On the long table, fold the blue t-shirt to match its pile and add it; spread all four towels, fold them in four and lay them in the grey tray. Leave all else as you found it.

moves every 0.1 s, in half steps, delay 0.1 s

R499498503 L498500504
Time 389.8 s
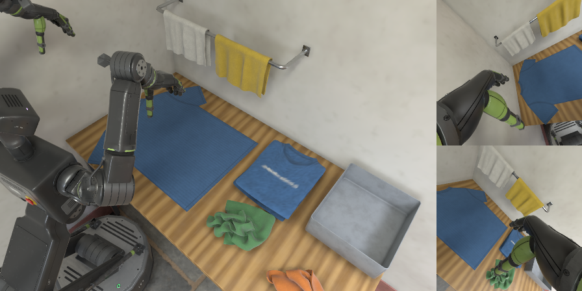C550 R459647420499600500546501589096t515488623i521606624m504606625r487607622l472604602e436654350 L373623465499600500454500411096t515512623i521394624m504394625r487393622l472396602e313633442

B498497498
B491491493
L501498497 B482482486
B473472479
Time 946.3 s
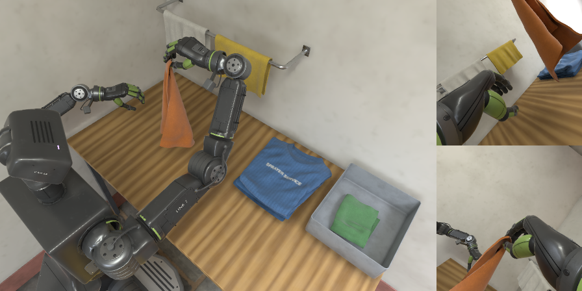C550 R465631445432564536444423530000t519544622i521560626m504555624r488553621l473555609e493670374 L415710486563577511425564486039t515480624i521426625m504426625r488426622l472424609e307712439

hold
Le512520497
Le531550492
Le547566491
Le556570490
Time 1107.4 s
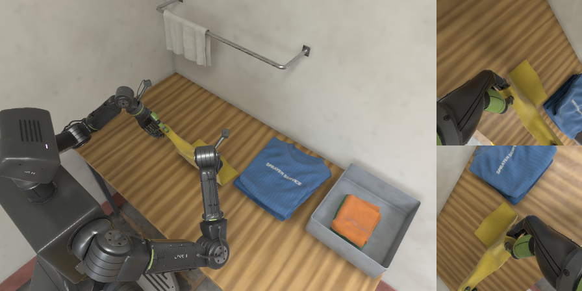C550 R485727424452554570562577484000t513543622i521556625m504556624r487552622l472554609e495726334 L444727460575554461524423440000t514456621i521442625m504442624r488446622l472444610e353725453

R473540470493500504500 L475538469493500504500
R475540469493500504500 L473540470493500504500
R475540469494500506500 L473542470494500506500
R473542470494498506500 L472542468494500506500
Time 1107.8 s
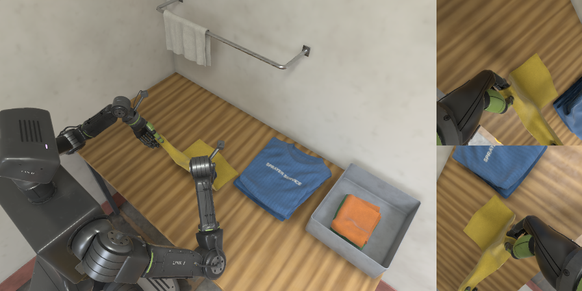C550 R480735418451555568560578481000t513543622i521556625m504556624r487552622l472554609e492731328 L439736454573554460527422444000t514456621i521442625m504442624r488446622l472444610e347729449

R473542470493498504500 L472542468496502505500
R475540469495500503500 L473540470496502505500
R475540469496500505500 L476538470493500504500
R476540470496500505500 L476538470493500504500
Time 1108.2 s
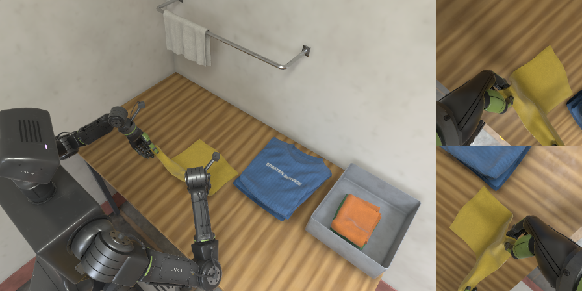C550 R475745411448555565557579478000t513543622i521556625m504556624r487552622l472554609e489736320 L433745448571555457529421447000t514456621i521442625m504442624r488446622l472444610e340733444

R475538473495500503500e491510468 L474538471496500505500
R475538473495500503500 L474536471498500504500
R477536472495500503500 L477534472497500502500
R478536474 L478532474497500502500
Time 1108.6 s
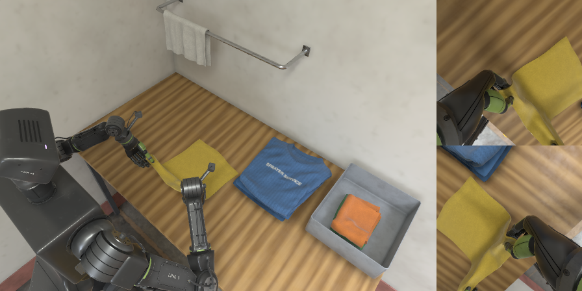C550 R469753405447556563555580475000t513543622i521555625m504556624r487552622l472554609e486738313 L428753442570556455531420449000t514456621i521442625m504442624r488446622l472444610e333736440

R479534475497500502500 L479530475497500502500
R480532477498500504500 L480528477498500504500
R481528479498500504500 L481526479498500504500
R483526478497500502500 L481524479497500502500
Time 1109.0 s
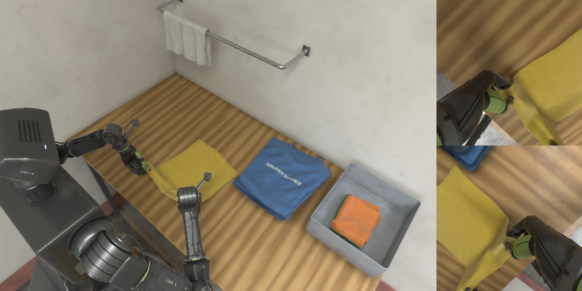C550 R465761400446556562553580474000t513543622i521555625m504556624r487552622l472554609e483740307 L424760437569557454533420450000t514456621i521442625m504442624r488446622l472444610e328737436

R483524478497500502500 L481522479497500502500
R482522480 L482520480
R484522482498500501500e481510482 L484520479498500501500
R485520481497500502500e479512483 L484518479497500502500
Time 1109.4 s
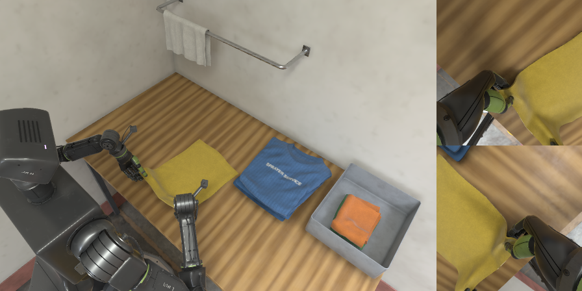C550 R461766396445557561552581472000t513543622i521555625m504556624r487552622l472554609e480742302 L420765433568556453534419452000t514456621i521442625m504442624r488446622l472444610e324738433

R485518481 L484516482e486506483
R485518481498500501500 L484516482499500503500
R485516484 L486514483499500503500
R491508489498500501500 L491508489498500501500
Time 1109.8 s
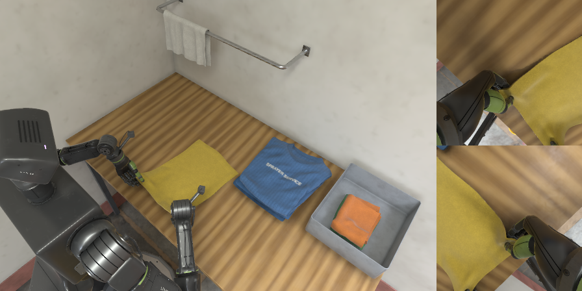C550 R458771392444557560551581471000t513543622i521555625m504556624r487552622l472554609e477743299 L417769429567557453536419453000t514456621i521442625m504442624r488446622l472444610e321738430

L497502495
hold
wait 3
R500500500 L500498500
L498500501
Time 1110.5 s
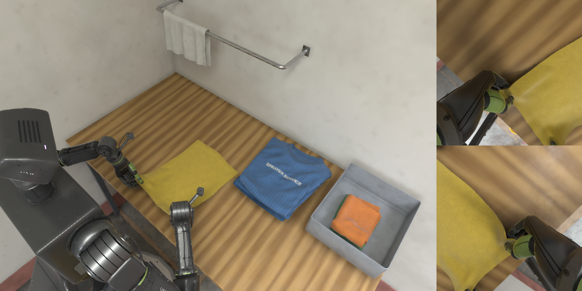C550 R458771392444557560551581470000t513543622i521555625m504556624r487552622l472554609e477743298 L417769428567557452536419454000t514456621i521442625m504442624r488446622l472444610e320738430

hold
R502498499
hold
hold
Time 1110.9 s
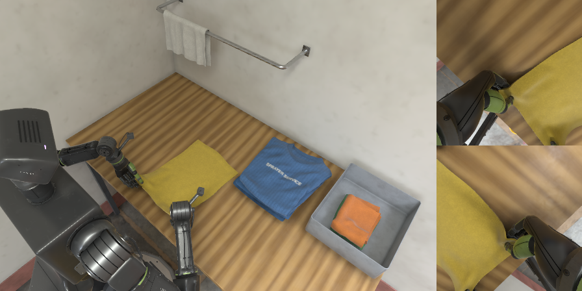C550 R458771392444557560551581470000t513543622i521555625m504556625r487552622l472554609e477743298 L416769429567557452536419454000t514456621i521442625m504442624r488446622l472444610e320738430

Rm500496498
Rt503511496i500493497m500497499r500501500l500501500 Lt502492497i499508497m500502499r500499500l500499500
Rt502501500i500499499m500501500r500505500l500505500 L500498500t502502501i500503499m500500501r500496500l500496500
Rt502492502i500504501m500503501r500508500l499507500 Lt501510503i500498500m500498501r500493500l500494500
Rt502491502i500504501m500504501r500508500l500507500 Lt501512503i500497500m500497501l500494500
Rt502490502i500504501 Lt501511502i500496500r500496500
Rt500495501i500502500r500502500 Lt500505500i500498500m500499500
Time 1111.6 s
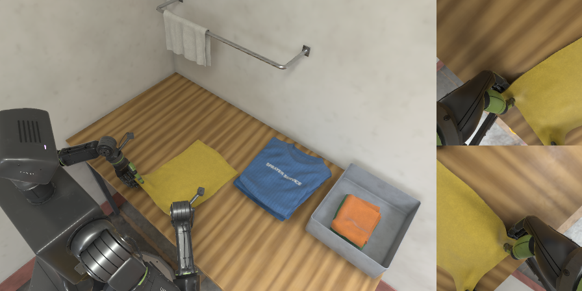C550 R458771392444557560551581470008t515536624i521559626m504559625r487560622l472561609e477743298 L416769429567557452536419454010t515465624i521440625m504440625r488440622l472438610e320738430

Rt500499500 Lt500501500
Rt500499500i500501500m500502500r500502500l500503500 Lt500501500i500499500m500499500r500498500l500498500
hold
Ri500501500
hold
Rt500497500i500503500m500502500r500502500l500502500 Lt500502500i500498500m500498500r500498500l500498500
R501498497
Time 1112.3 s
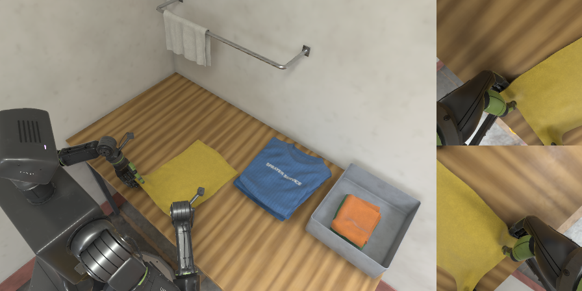C550 R458771392444557560551581470017t515531625i521563626m504563626r487563622l472566609e477743298 L417769429567557452536419454018t515470624i521437625m504437625r488436622l472434610e320738430

Rr500502500 L497496499m500498500
hold
Rt500498500i500502500m500503500r500502500l501502500 L498498501t500502500i500498500m500498500r500498500l501498500
R506498494r500502500 L493498504m500498500
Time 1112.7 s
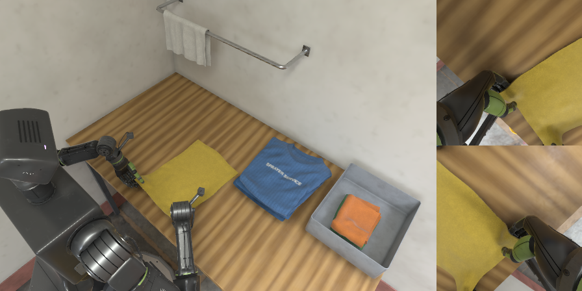C550 R459771392444557560551581470021t515529625i521565626m504565626r487565622l472567609e477743298 L416769429567557452536419454021t515471624i521435625m504435625r488434622l472432610e320738430

R511496488t500498500i500502500r500502500l500503500 L488498510t500504500i500496500m500497500r500497500l500497500
R523494477t500497500i500503500m500503500r500503500l500503500 L477496520
R534494468 L465492530t500503500i500497500m500497500r500497500l500497500
R534488468t500497500i500503500m500503500r500503500l500503500 L462486530
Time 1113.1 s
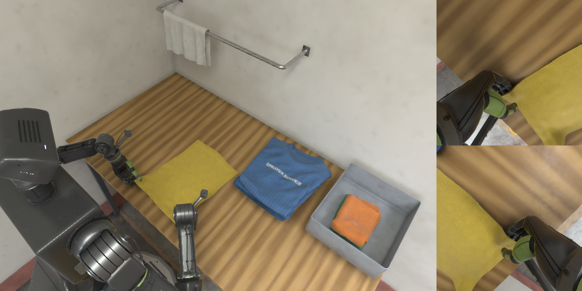C550 R463770388444557560551581470027t515526625i521568626m504568626r487568622l473570609e479740293 L411768433567557452536419454027t515475624i521432625m504432625r488432622l472430610e315734431

R530480473 L469480525t500502500i500498500m500497500r500497500l500497500
R521476481502500503500t500498500i500502500m500502500r500502500l500502500 L480476518498500497500
R512472492503498505500t500497500i500502500m500502500r500502500l500502500 L492472510495502496500t500503500i500498500m500498500r500498500l500498500
R509468499505498504500r500502500 L500468507495502496500
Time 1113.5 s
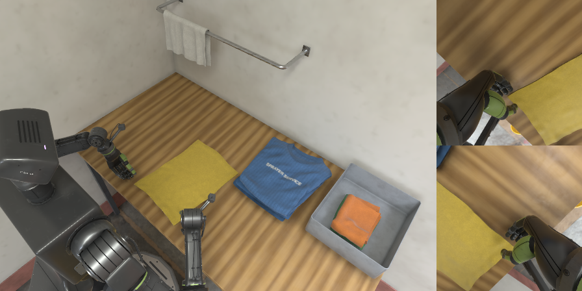C550 R468764384442555561549583472033t515523625i521571626m504571626r487571622l472573609e482736288 L407762438568554451534417455033t515477624i521429625m504429625r487429622l472427610e310730432

R508464502505498504500t500497500i500502500m500502500r500502500l500502500 L503466508497500495500i500498500m500498500r500498500l500498500
R507462503504498507500 L503466508497500495500
R508462505503500505500i500502500m501502500r500502500l500502500 L503464508497502495500t501502500i500498500m500498500r500498500l500498500
R508464505505500504500 L504466509497502495500
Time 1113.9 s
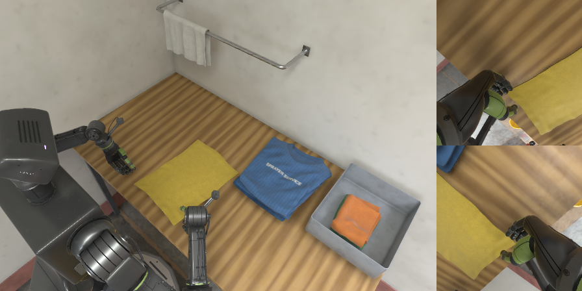C550 R470757385440551562547585475036t515521624i521572626m504572626r487573622l472575609e484734289 L408756439569551449531415457036t515478624i521428625m504427625r487427622l472425610e310728435

R508464505t500499500l500502500 L505466508m500499500r500499500
R508464505502498503500l500501500 L507466507496500498500t500501500i500499500
R509464506502498503500t500498500i500501500m500501500r500501500l500501500 L506468506496500498500t500501500i500499500m500499500r500499500l500499500
R507466507502500503500 L504468507498500497500
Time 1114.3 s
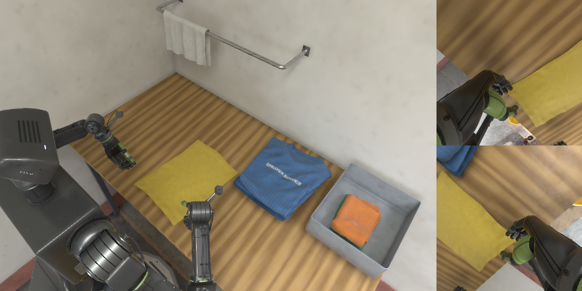C550 R472749386439548563544587477039t514520624i521574626m504574626r487574622l472576609e487732292 L409748441570548448529413459039t515480624i521426625m504426625r487426622l472424610e312727438

R506466506502500503500 L504468507498502497500
R502476503 L503478505
L501492502499500498500
R499498498 L501498497
